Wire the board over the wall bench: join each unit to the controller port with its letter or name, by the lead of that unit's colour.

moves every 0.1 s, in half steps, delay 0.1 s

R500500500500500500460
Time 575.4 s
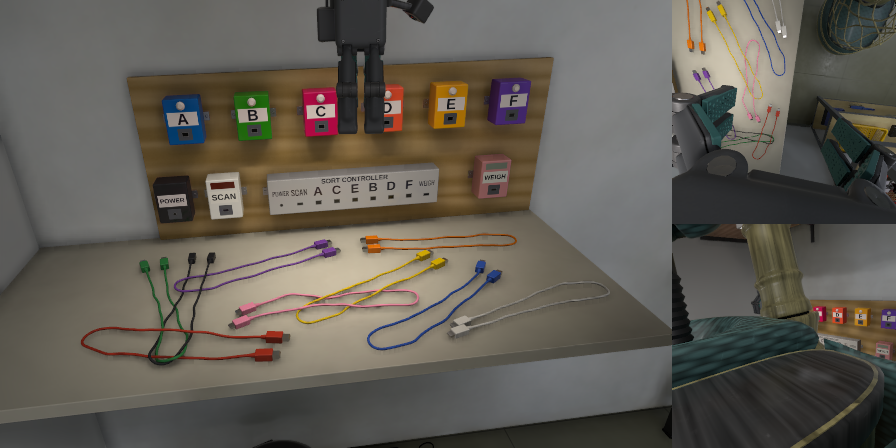C526 R506538399500600500495500400112e598431338

R509512500500498500460e493502488
R522532506501492502460e483504470
R540558511501486502460e471508458
R557580517501480502463e473508473
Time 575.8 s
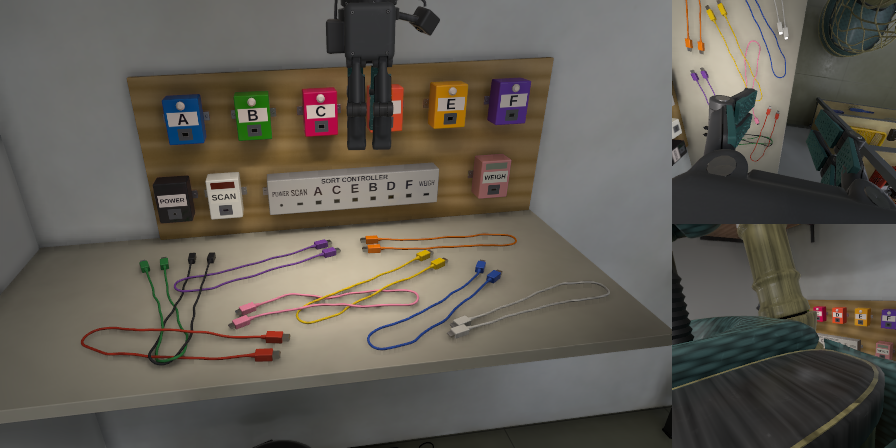C526 R509543400500600500499500400072e596431336

R569596523501478502500e477508492
R572600526500476504500e488504523
R572602526500476504500
R571602524501476502500
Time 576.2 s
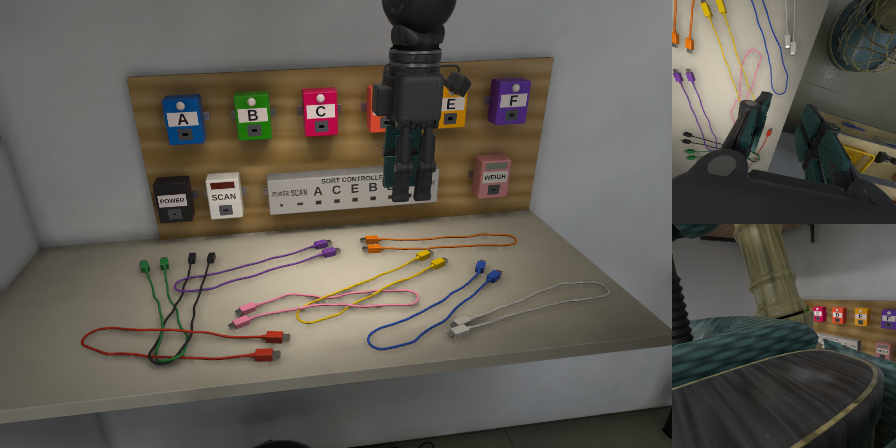C526 R524563405497600499516499401042e592432335

R571600524501476502500
R571600524501476502500
R570598522499476503500
R568596521499478503500e508520605
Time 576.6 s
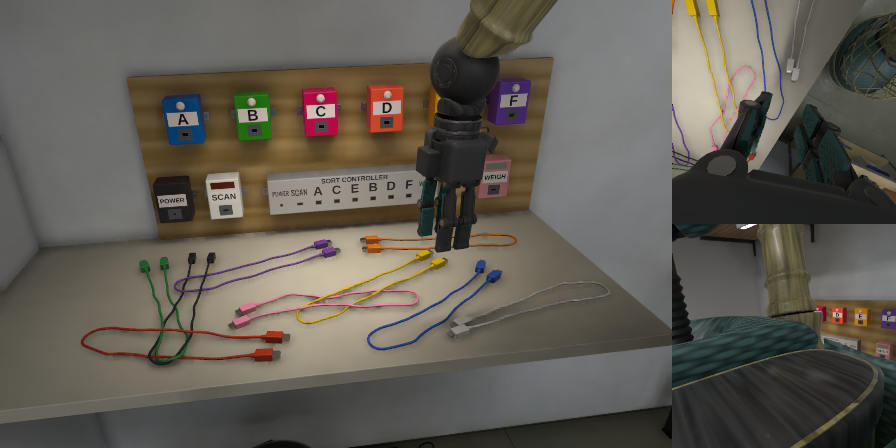C526 R541588411495600498536499407042e595434362

R557580517501482502500e502522586
R542558510501486502500e501518563
R524532505501492502500
hold
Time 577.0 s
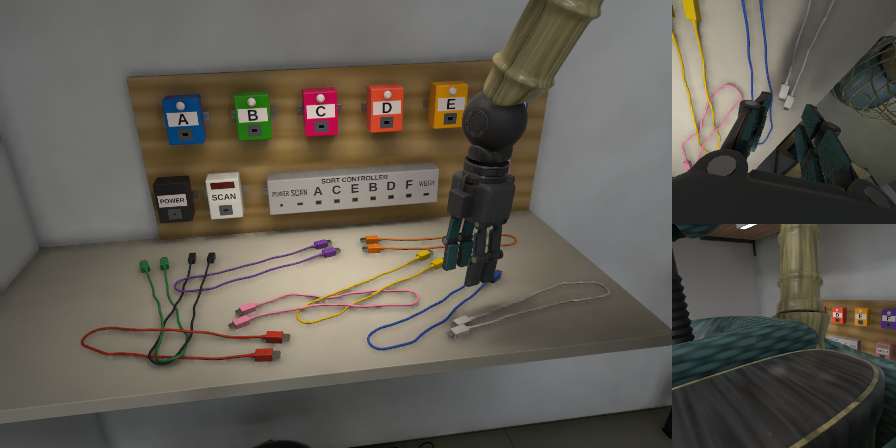C526 R551602414493600496546500411042e596438377

R502500499
hold
hold
hold
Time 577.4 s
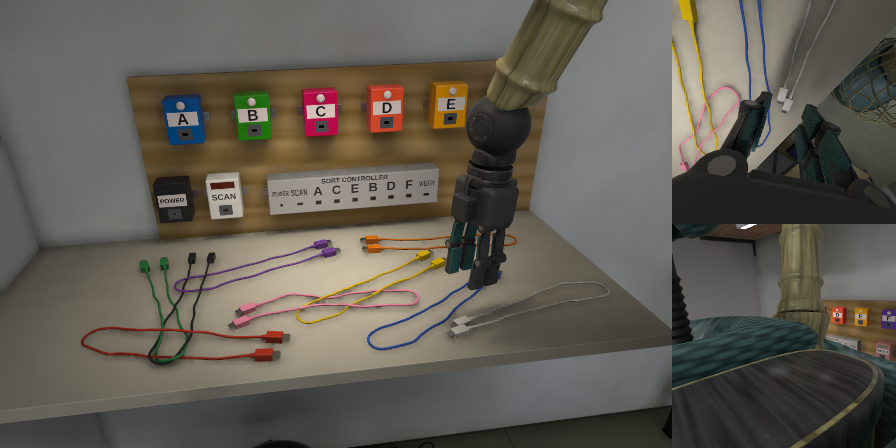C526 R551602414494600497546500411042e596438377

R501498502
R503498501 B500500502
R503500501 B500500504
R503500503 B500500505
R506500504500502500500 B500500506
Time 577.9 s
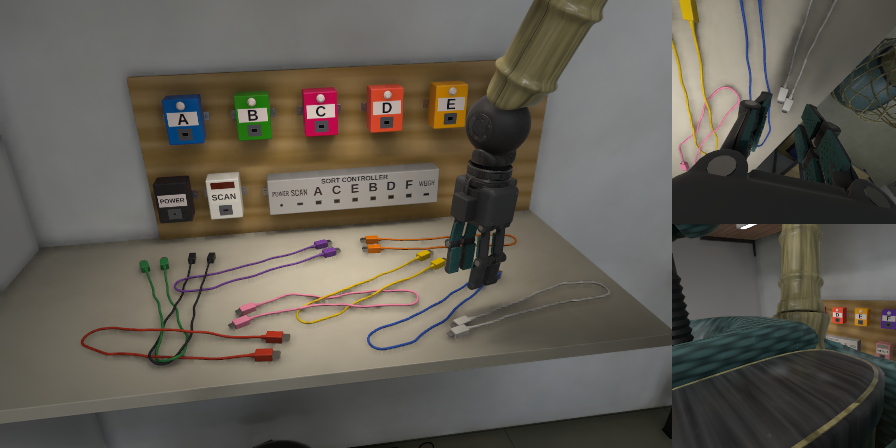C526 R551602414494600497546500411042e596438377

R511500506 B500500508
R512498508500502500500 B500500510
R513498510500504500500 B500500512
R517500510 B500500513
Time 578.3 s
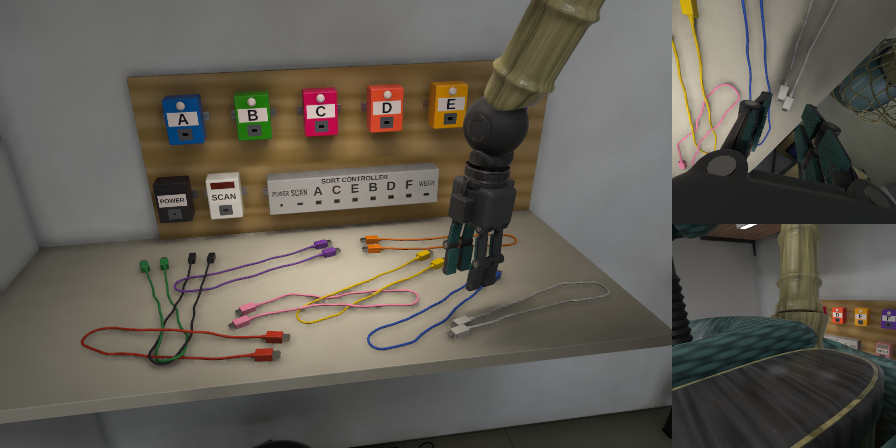C526 R550602413494600497547500412042e595438377

R521500513502504499500 B500500514
R524498516502506499500 B500500515
R527498517500506500500 B500500517
R529500518500506500500 B500500518
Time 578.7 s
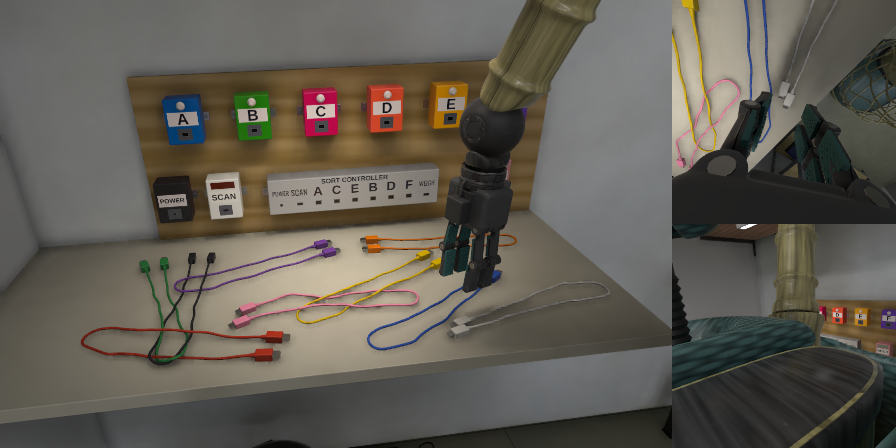C526 R548602412494600497548500412042e593438376

R531500521500506500500 B500500519
R532500523500508500500e505498502 B500500520
R534500524500508500500e498498494 B500500521
R536500524501508497500e497498493 B500500522
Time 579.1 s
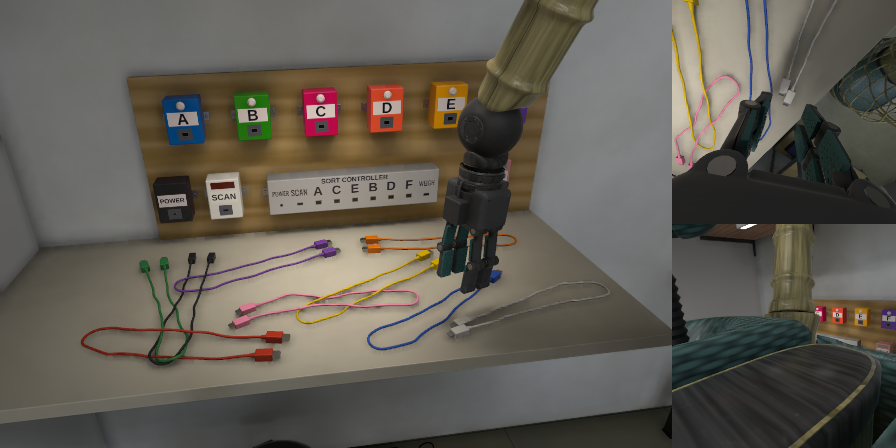C526 R547602412493600496548500413042e591437375

R540500526501508497500e499498494 B500500523
R541498528500508500500e500498496 B500500523
R543498529500508500500e498498496 B500500523
R543500529500510500500e499500498 B500500524
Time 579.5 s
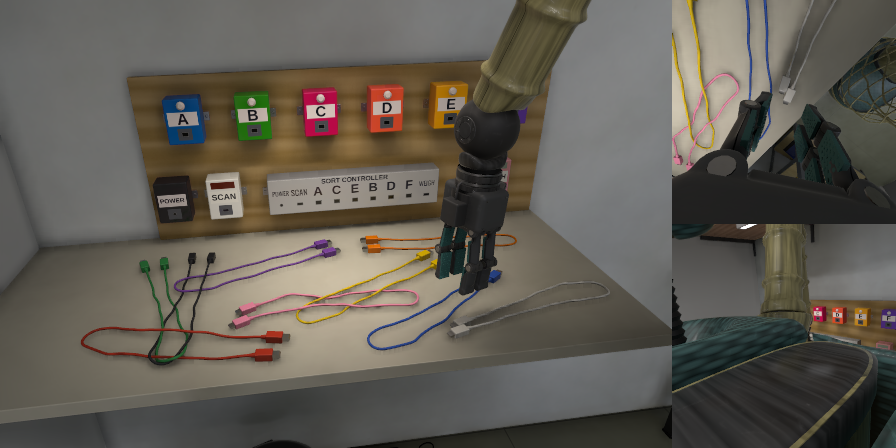C526 R546602411494600496549500413042e585437371

R543500529502510499500e500500500 B500500525
R544500531502510499500e500500500 B500500525
R544498531500510500500e499500503 B500500524
R547500532500510500500e499502503 B500500524
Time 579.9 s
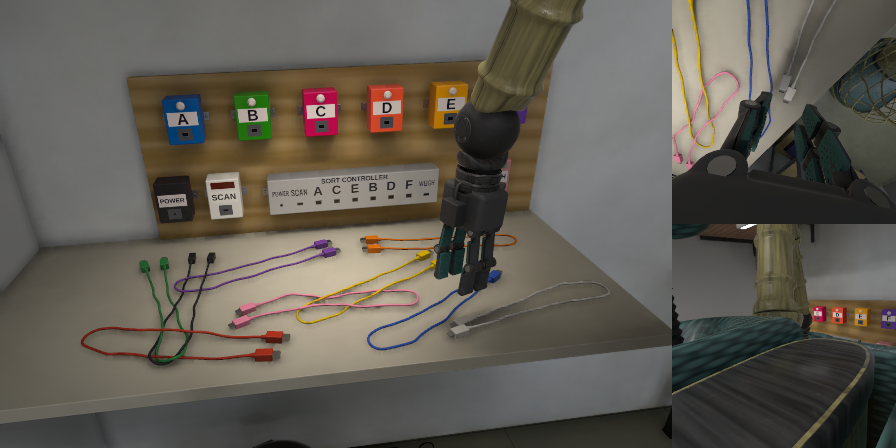C526 R546602411493600497549500413042e579437367

R547500532501510497500e500502504 B500500524
R546500530501510497500e500502504 B500500524
R544498531500508500500e498502505 B500500524
R544500531500508500500e499502507 B500500523
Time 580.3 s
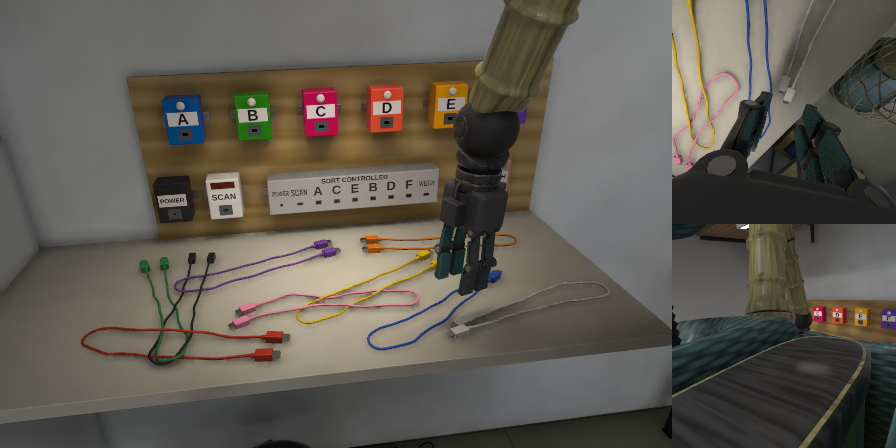C526 R546602411494600497549500413042e574437363

R544500531502510499500e499502507 B500500523
R543500529502510499500e499502507 B500500522
R542500527500510500500e498504510 B500500521
R542500527499508498500e498504510 B500500520
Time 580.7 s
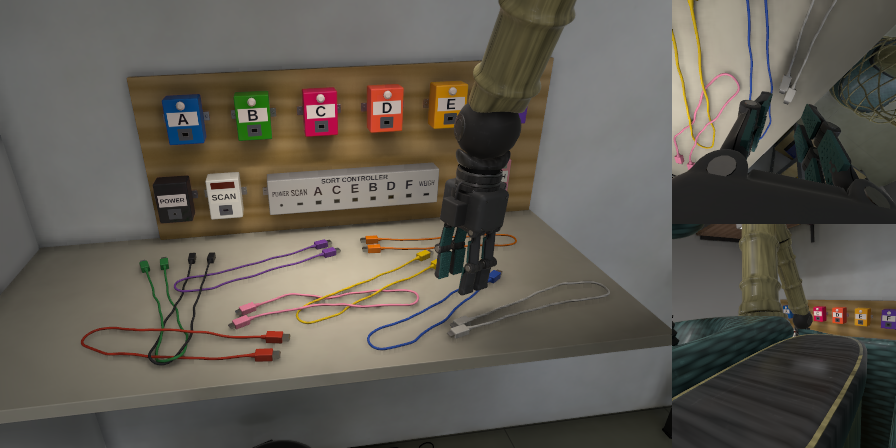C526 R546602411493600497549501413042e569438360

R541500528499508498500e498504510 B500500519
R538498527502508499500e500502509 B500500518
R537498525502508499500e500502509 B500500517
R536500522500508500500e498504510 B500500516
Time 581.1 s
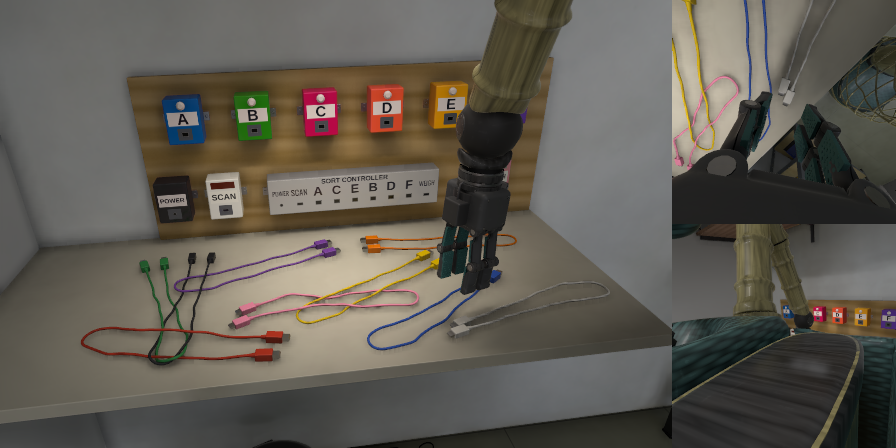C526 R547602412494600497548500412042e565438358

R531500521500506500500e497504508 B500500514
R528500520500506500500e497504508 B500500513
R528500519500506500500 B500500511
R526500515502506499500 B500500510
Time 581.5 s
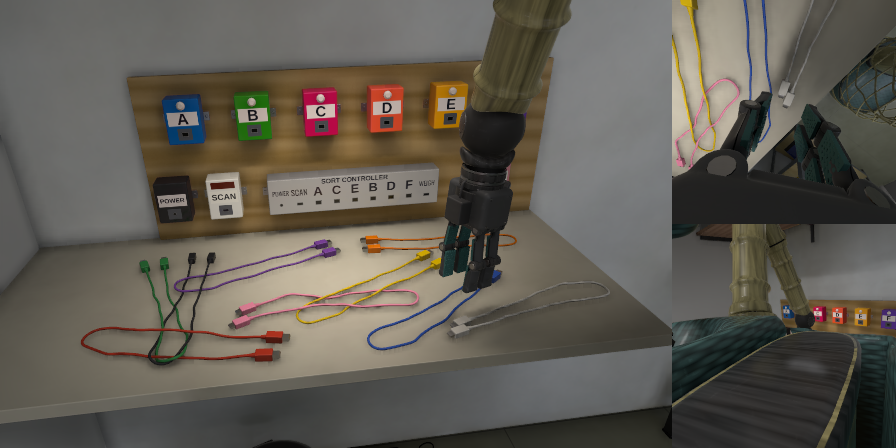C526 R548602413493600496548500412042e561439357

R523498514 B500500508
R518498512499504498500e494502502 B500500507
R516498511499504498500e491504504 B500500505
R513500510e495502504 B500500504
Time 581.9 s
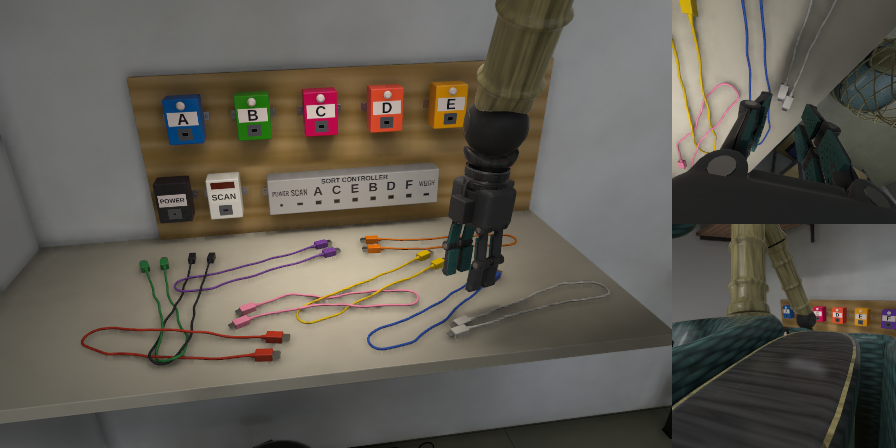C526 R550602413494600497547500412042e560439357

R512500508500502500500e500502504
R505500502
R502500499 B501500500
R504500500 B502500500
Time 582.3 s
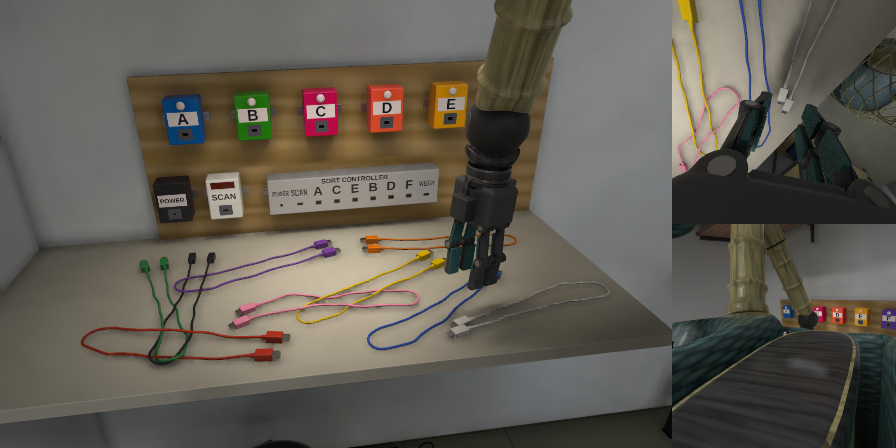C526 R551602414494600497546500411042e559440357

R507498501 B503500500
R510498502 B504500499
R511500504e499500503 B506500499
R513500505e497502503 B507500500
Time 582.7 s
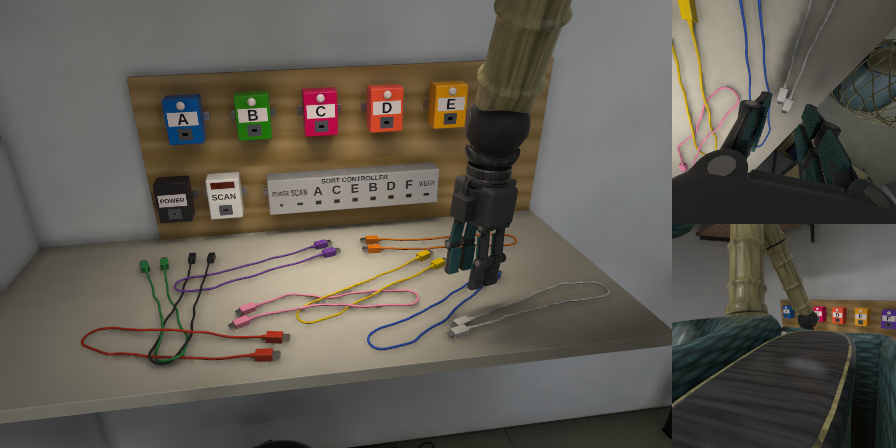C526 R551602414494600497546500411042e559440357

R514500507e497502503 B508500500
R516500506e497502503 B508500500
R517498508e498502505 B509500500
R519498509e498502505 B511500500
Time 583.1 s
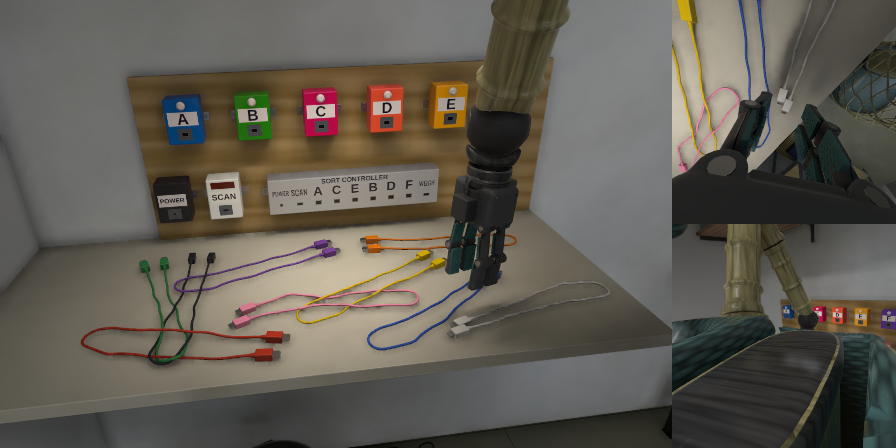C526 R551602414494600497546500411042e556440356

R520500511e499502507 B512500500
R522500510e499504507 B512500500
R524498511e496504506 B513500500
R525498513e497504508 B514500500
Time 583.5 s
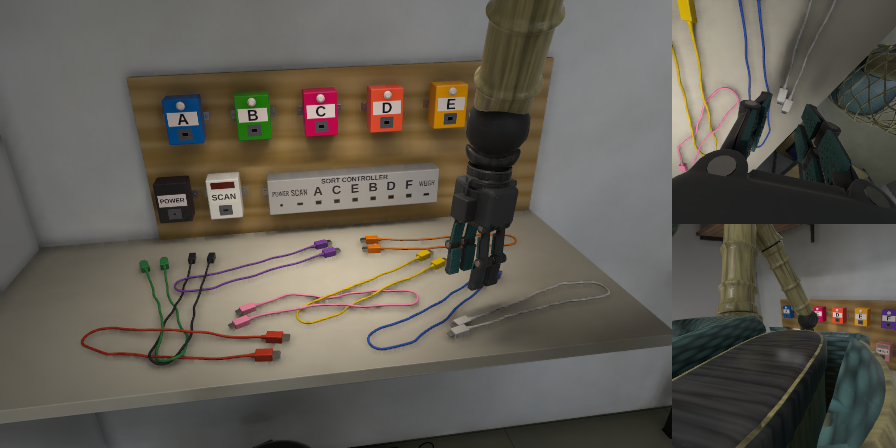C526 R551602414494600497546500411042e552441356

R525500513e498504510 B514500500
R525500513e496504511 B515500500
R528500514e496506511 B515500500
R528500514e496506511 B516500500
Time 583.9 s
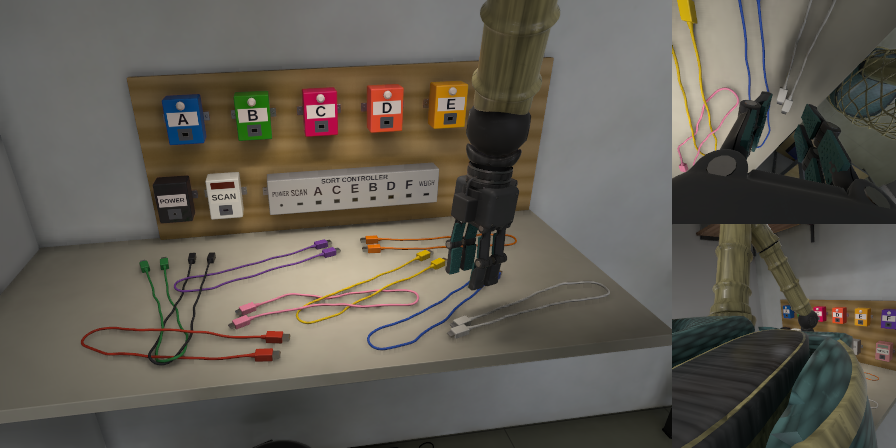C526 R551602415494600497546500411042e546441355

R531500515e494506511 B516500500
R529498516e494506511 B517500500
R531498515e495506513 B517500500
R530500513e495508513 B517500499
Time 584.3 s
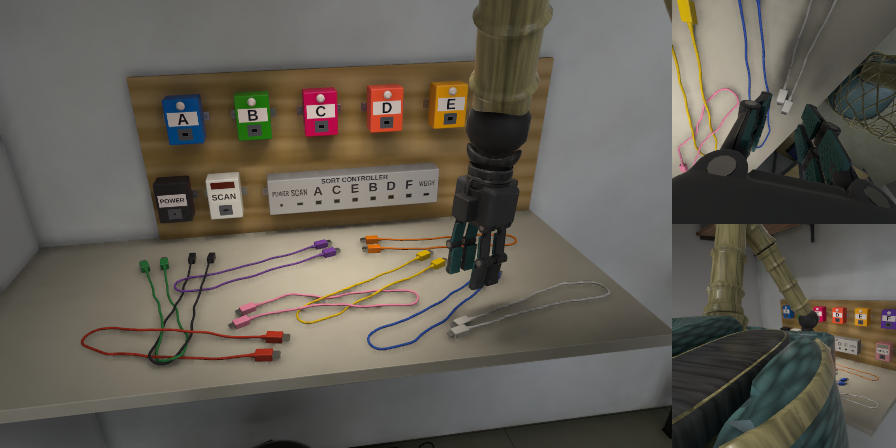C526 R551602415494600497546500411042e537443354

R531500515e496508515 B517500499
R533500516e496508515 B517500500
R531500515e494508516 B517500500
R530500513e493510514 B517500500
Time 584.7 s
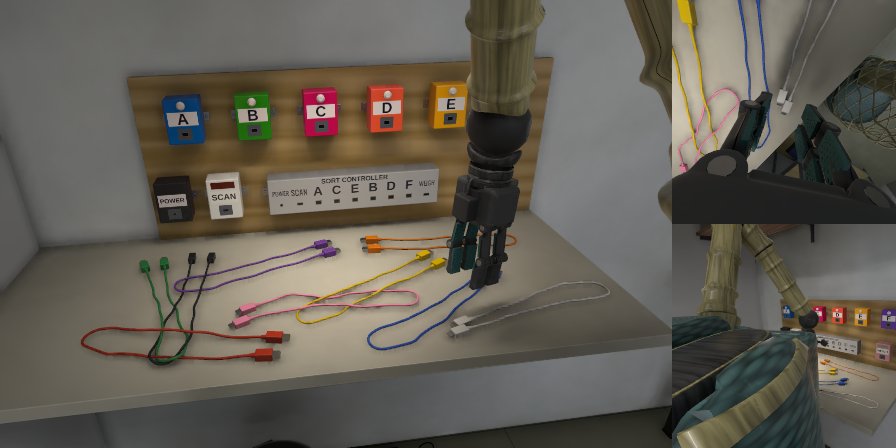C526 R552602415494600497546500411042e532444354

R531500515e493510514 B517500500
R531498515e494510516 B517500500
R528498514e494508516 B516500500
R528500514e494510516 B516500500
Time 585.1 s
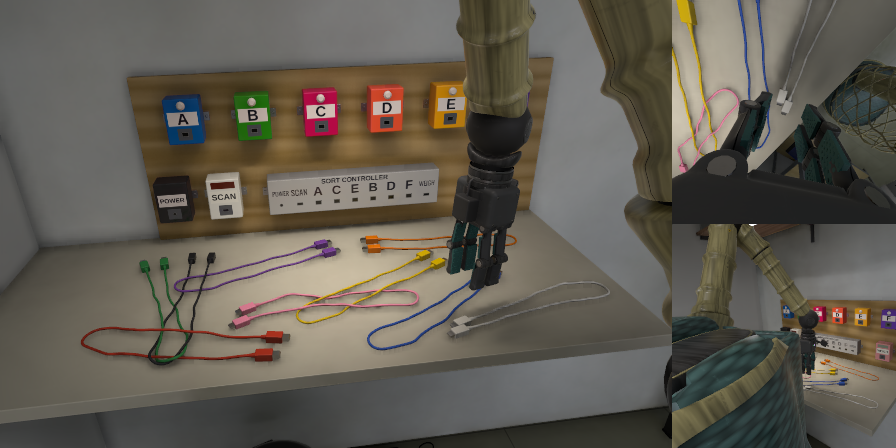C526 R552602415494600497546500411042e525446354

R528500514e494512516 B515500500
R525500513e494510516 B515500500
R525498513e494510516 B514500500
R524500511e496510515 B513500500
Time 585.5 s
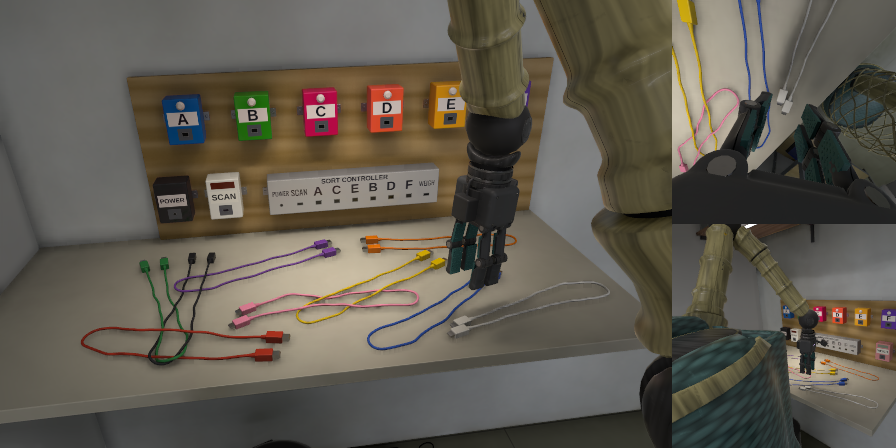C526 R551602415494600497546500411042e518449354

R524500511e496510515 B513500500
R522500510e495510513 B512500500
R519498509e495508513 B511500500
R519500509e495508513 B510500500
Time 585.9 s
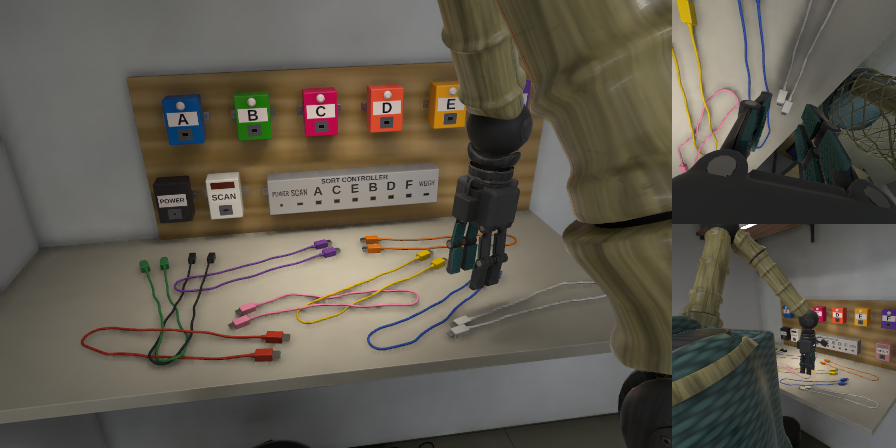C526 R551602415494600497546500411042e511451355

R517500508e496508511 B509500500
R516500506e497508508 B509500500
R513498505e497506508 B508500500
R511498504e497506508 B506500499
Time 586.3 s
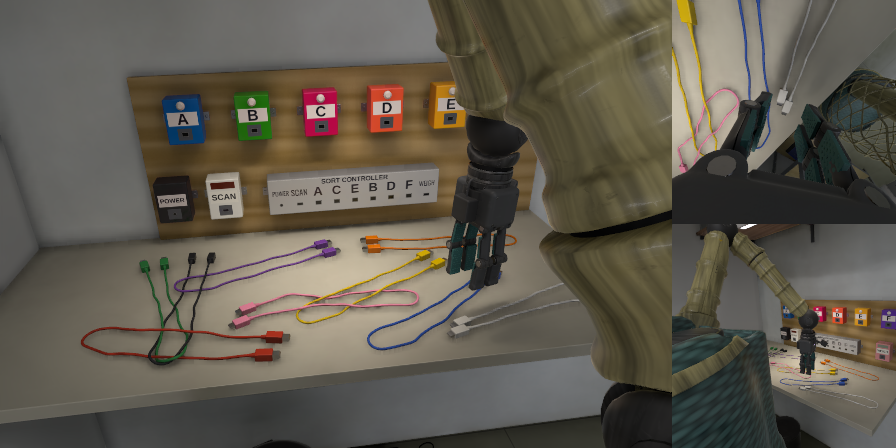C526 R551602415494600497546500411042e508453355

R511500504e496504506 B505500500
R510500502e498504505 B504500500
R505498502e499502503 B503500500
Re499502503
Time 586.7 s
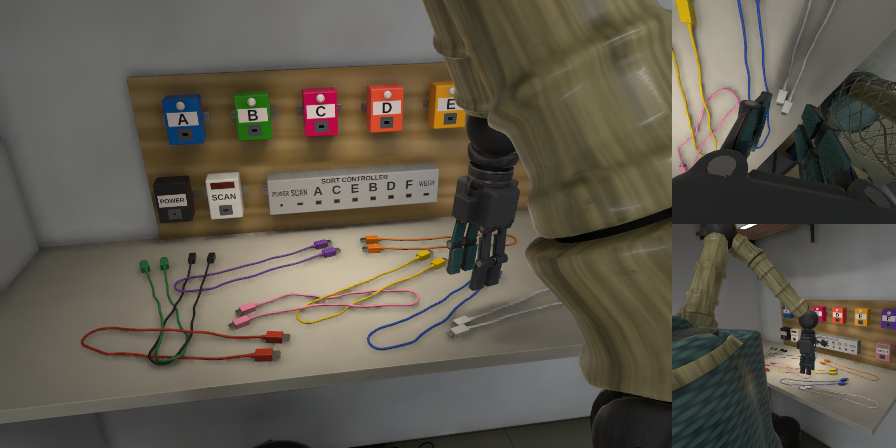C526 R551602415494600497546500411042e505454356

R500500500
R494500496 B500500499
B500500498
R494498496500498500500 B500500496
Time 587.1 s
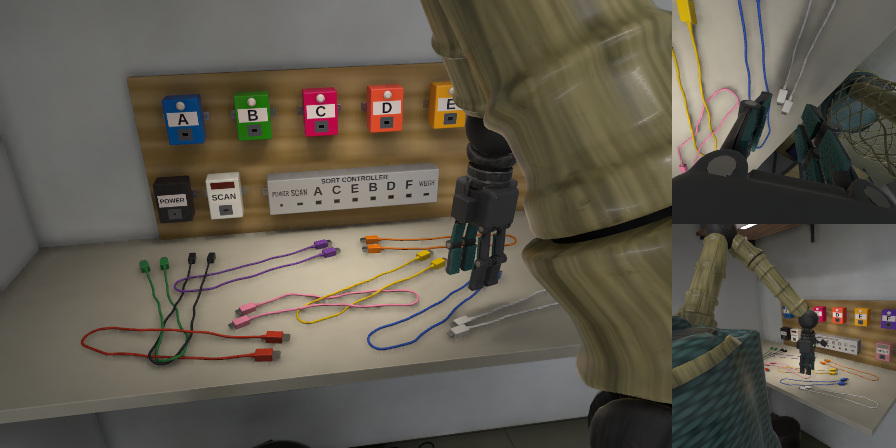C526 R551602414494600497546500411042e504453356

R495498498 B500500494
R492500497 B500500492
R488500497500498500500 B500500491
R484498494 B500500490
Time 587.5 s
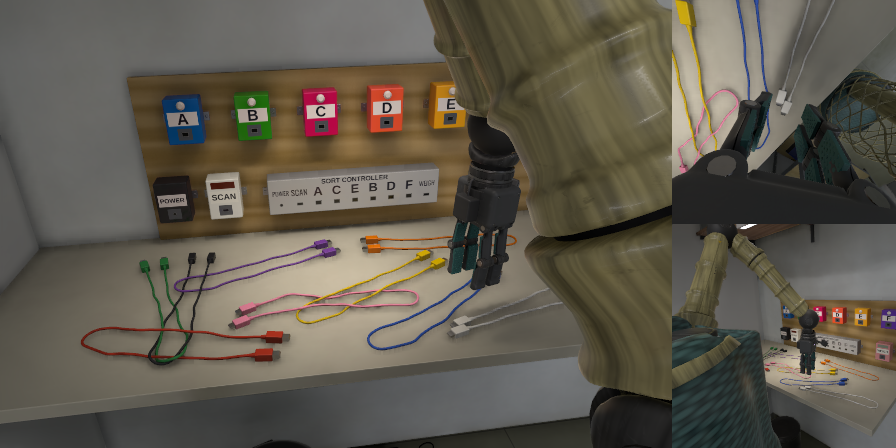C526 R552602415494600497545500411042e506453356

R482498493500496500500e491498489 B500500488
R479500492501496502500e490498487 B500500487
R475500493501496502500e490498487 B500500486
R471498493500494500500 B500500484
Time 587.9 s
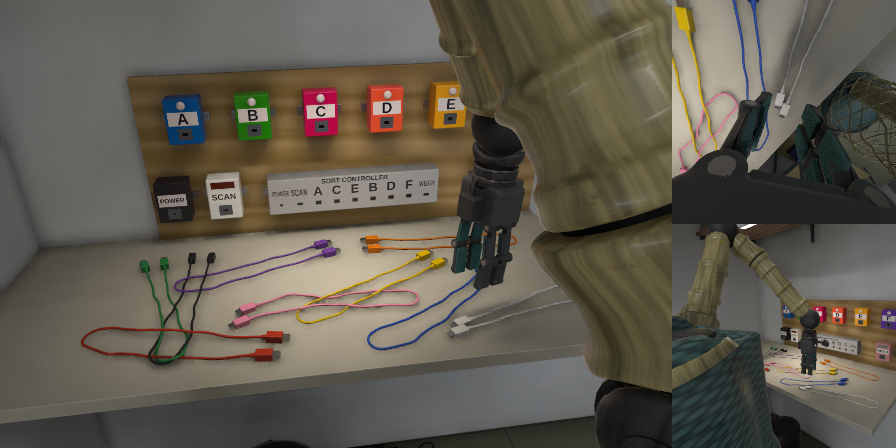C526 R554602415493600497544500410042e508453357

R468498492500494500500 B500500482
R467498490500494500500 B500500482
R463500490500494500500 B500500481
R460500487500492500500e482496479 B500500480
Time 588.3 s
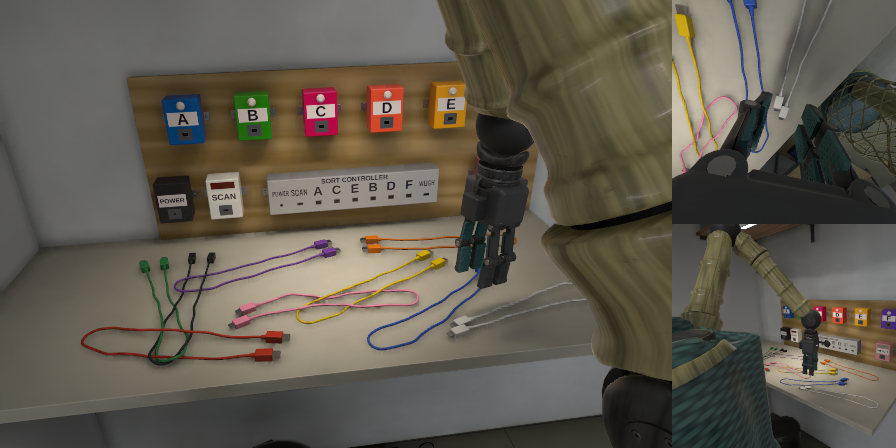C526 R555602416494600497544500410042e510452358

R458498488500492500500e482496477 B500500479
R456498489501492502500e481494476 B500500478
R455498487501492502500 B500500477
R452500486500492500500 B500500476
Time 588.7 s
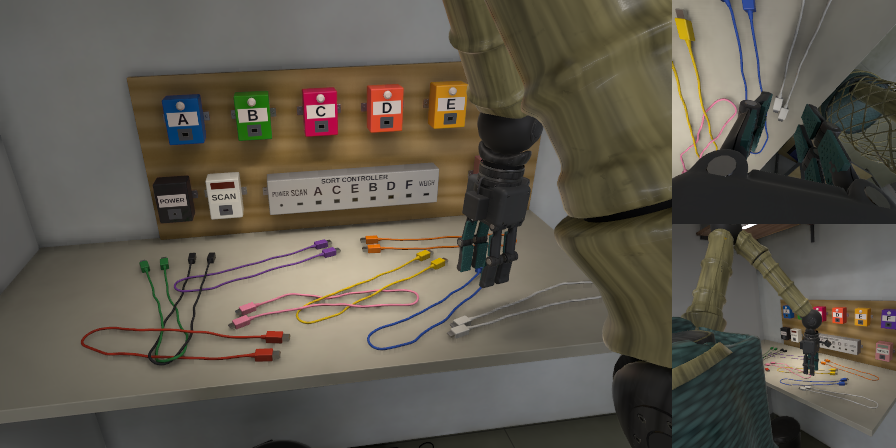C526 R556602416494600497543500410042e513451358

R449498487500492500500 B500500476
R448498485500490500500e479496472 B500500476
R447498484501490502500e477496473 B500500476
R445500484501490502500e479496472 B500500476
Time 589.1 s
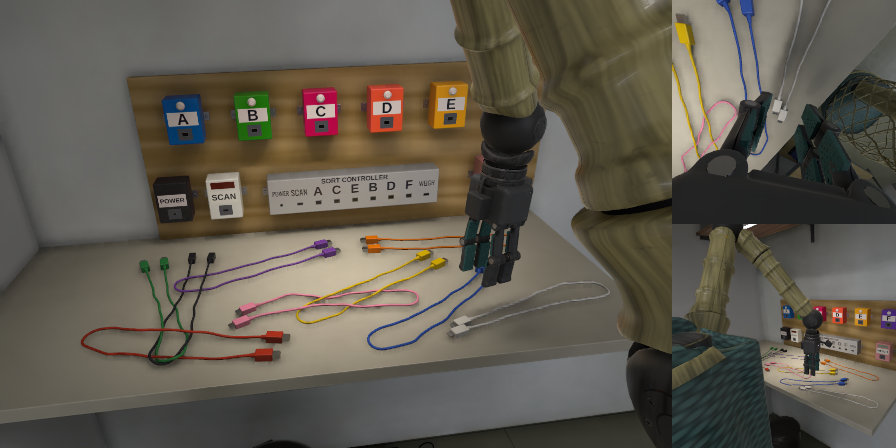C526 R557602416494600497543500410042e515450358

R446498486498490501500 B500500475
R448498485498490501500 B500500475
R446498486501492502500 B500500476
R445500484501492502500e477498471 B500500476
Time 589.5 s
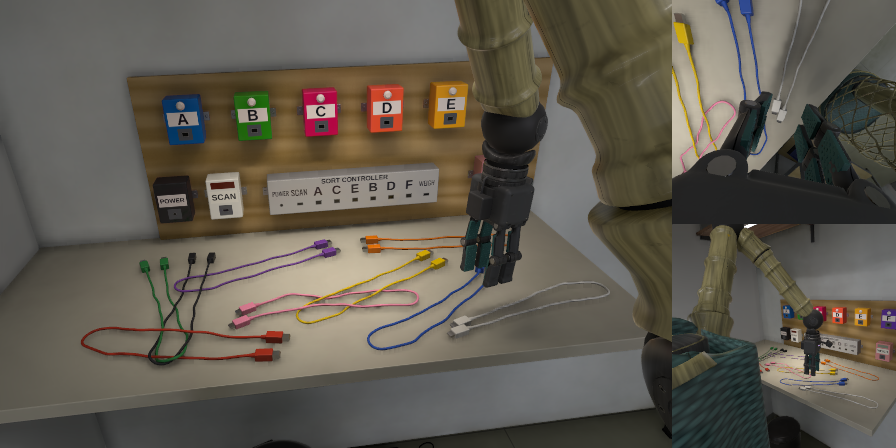C526 R557602416494600497543500410042e518449358

R445498484500490500500 B500500476
R446498486500490500500 B500500477
R449500487500490500500 B500500478
R451498486501490502500e478498475 B500500478
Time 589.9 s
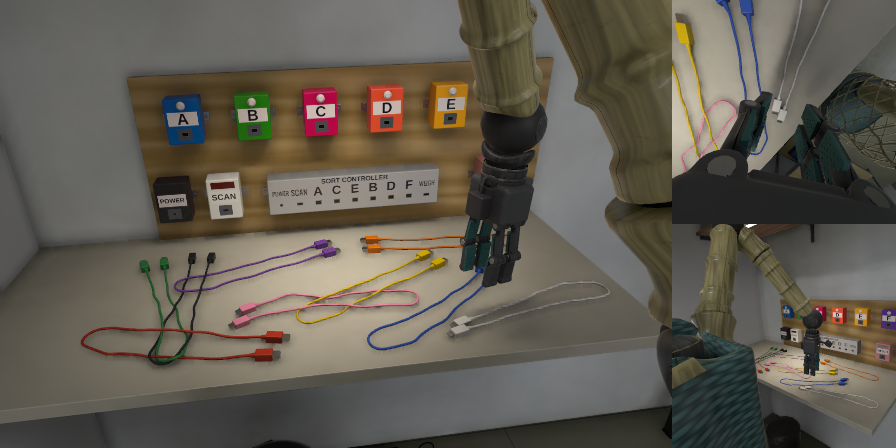C526 R557602416494600497543500409042e520449357

R451498486501492502500e477498473 B500500479
R451500486500492500500 B500500480
R452500486498492501500 B500500481
R455498487498492501500 B500500482
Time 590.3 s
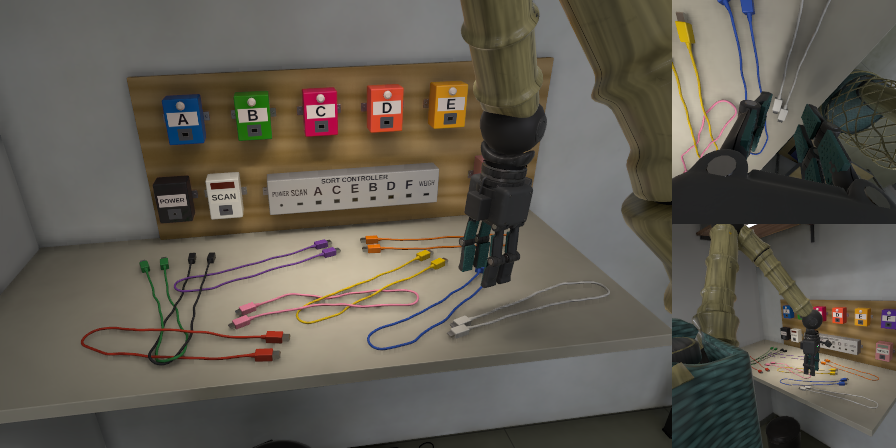C526 R557602416494600498543500410042e521449356

R458498488500492500500e482500477 B500500483
R458498490501492502500e482500477 B500500484
R463498490501494502500 B500500486
R466500491500494500500 B500500487
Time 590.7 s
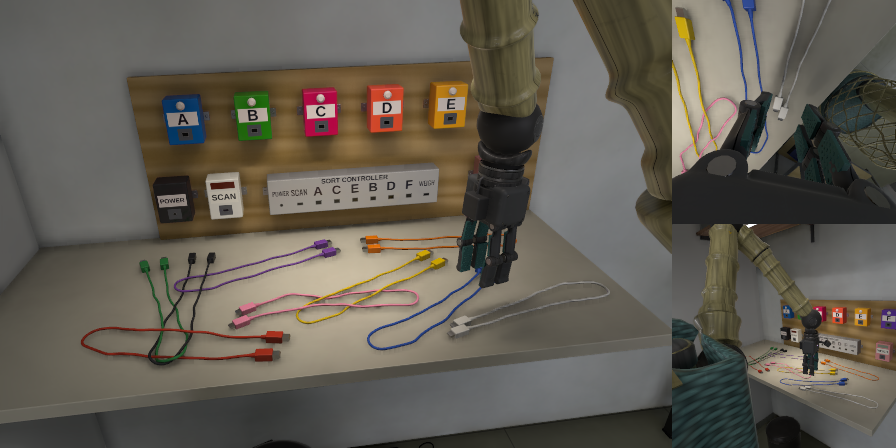C526 R556602416494600497544500410042e522449354

R467500490500494500500 B500500488
R470498491500494500500 B500500490
R473498492 B500500492
R478498494501496502500e489500490 B500500493
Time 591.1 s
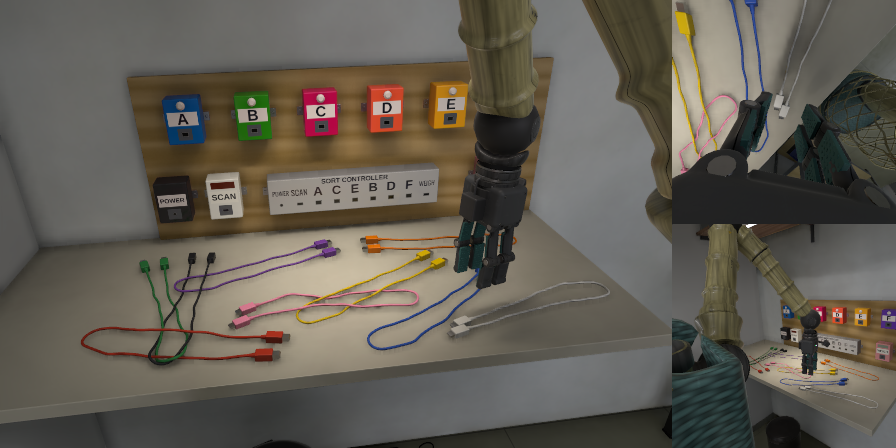C526 R554602415494600497544500410042e522449352

R481500495e492500491 B500500495
R485500496500498500500e494500492 B500500496
R487498495500498500500e495500493
R489498496500498500500e496500495
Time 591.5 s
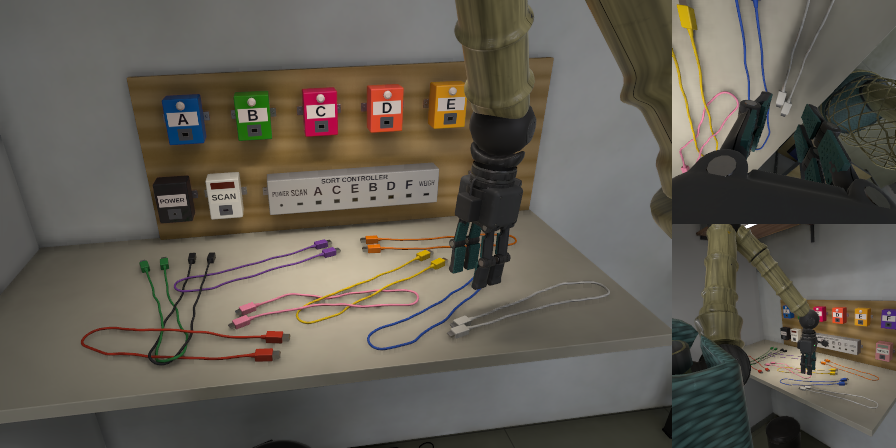C526 R553602415494600497545500411042e522449352

R492500497500498500500
R495500498
hold
hold
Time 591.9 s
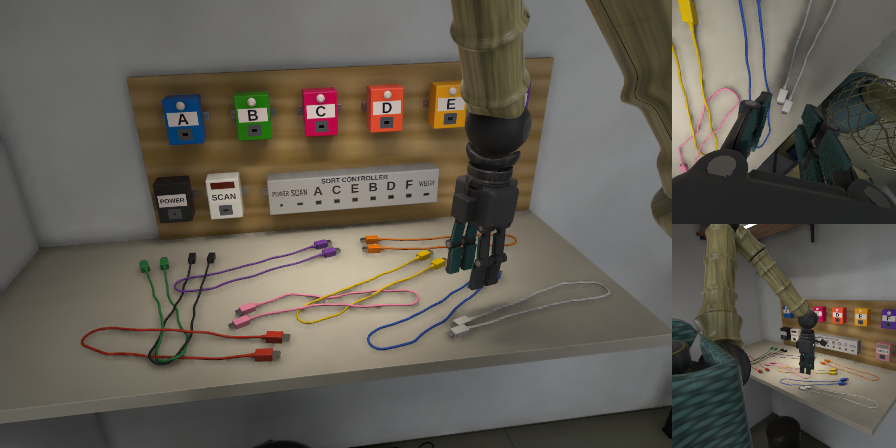C526 R551602414494600497546500411042e522449351

R490512491500502500481
R479526483
R471538478500502500500
R465544474500504500500e492512517
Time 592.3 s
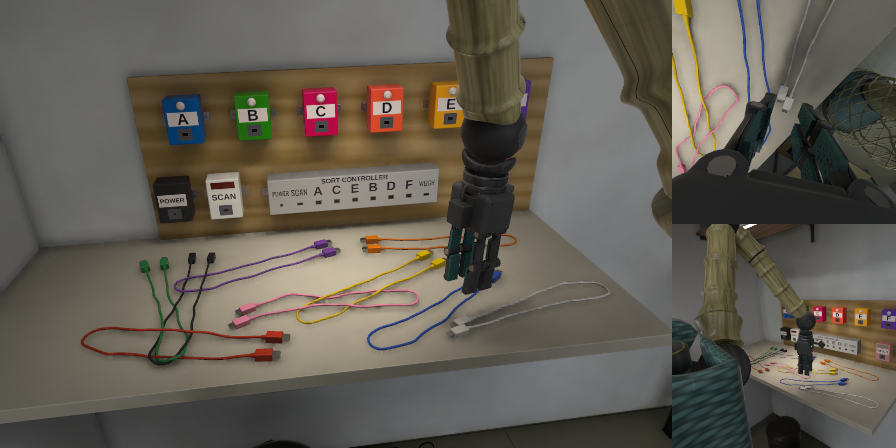C526 R549605413494600497545500411024e521449352

R461546471500506500500e488514518
R459546472e494512522
R467548475501504502500e505512533
R476546480
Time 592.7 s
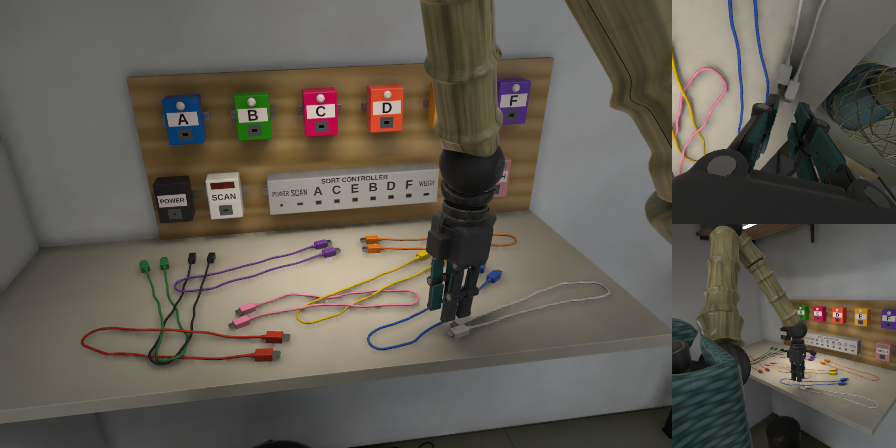C526 R541615407494600497542500409023e519452356

R486540488
R493532494
R499516498
hold
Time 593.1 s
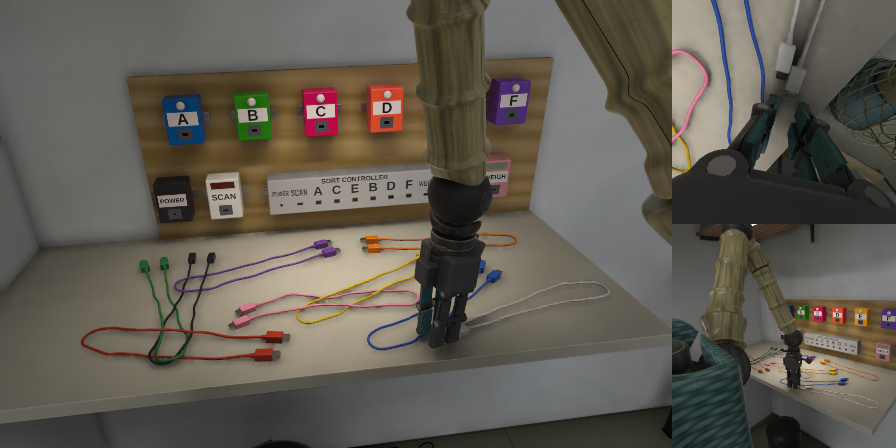C526 R537625404494600497541500409023e523455366

hold
hold
hold
hold
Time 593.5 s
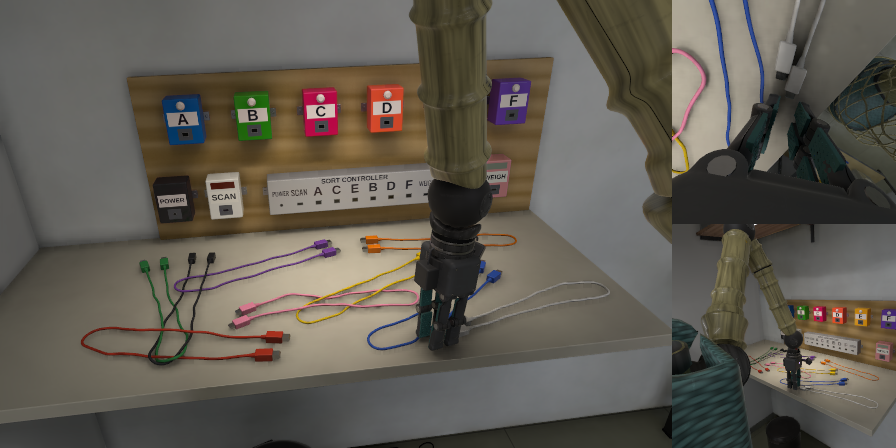C526 R537625404493600498541501409023e523455366

R499502498
R499504498
R500506500
R500506500
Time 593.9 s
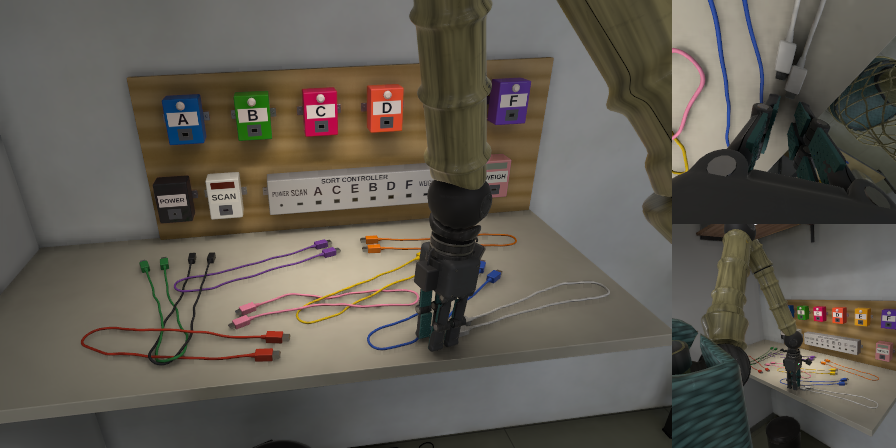C526 R537625404493600498541500409023e524455367

R499506498
R499500498
hold
R500500500
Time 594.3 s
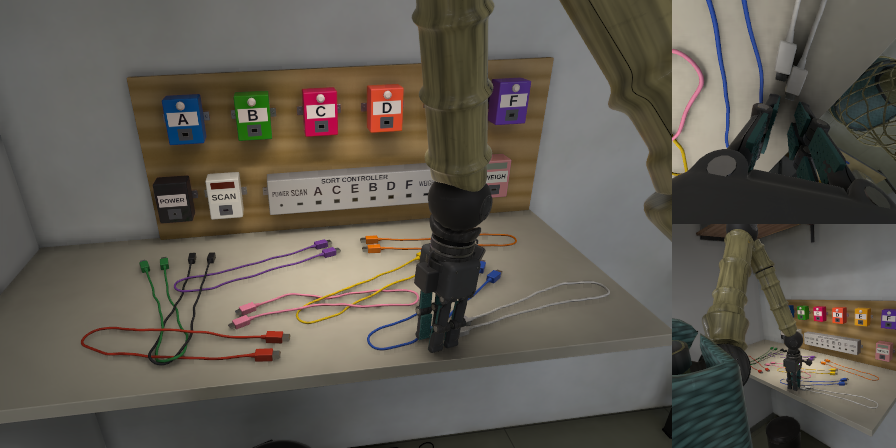C526 R537626404493600498541501409023e525455367

hold
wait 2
R501498497
hold
hold
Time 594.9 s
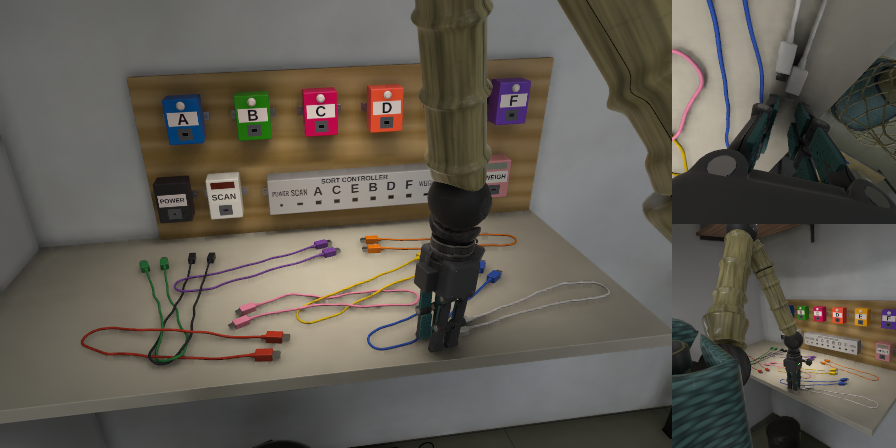C526 R537626404493600498541501409023e524455367

R500498500
hold
hold
R506502504
